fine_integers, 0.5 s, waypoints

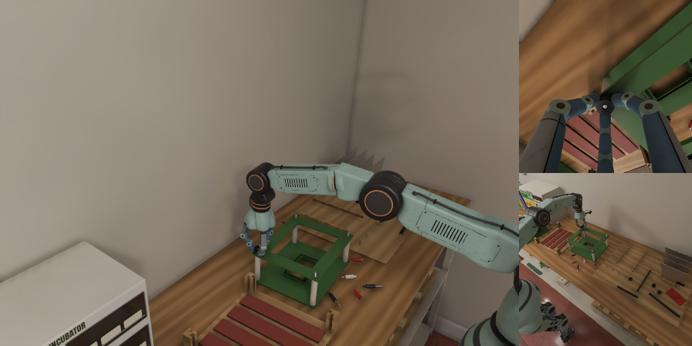R 704 80 951, 4 1 -100, -93 -38 -4, 21, tips 0 -18 147, 16 9 146, -17 9 146. Base. Camera 70 955 1739, 53 -73 -44, -80 -60 2
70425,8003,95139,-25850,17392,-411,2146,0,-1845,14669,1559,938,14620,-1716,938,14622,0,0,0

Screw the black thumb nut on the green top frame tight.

70410,8031,95157,-25903,17336,-419,3457,0,-2538,14711,2107,1297,14668,-2240,1236,14669,1,-13,1
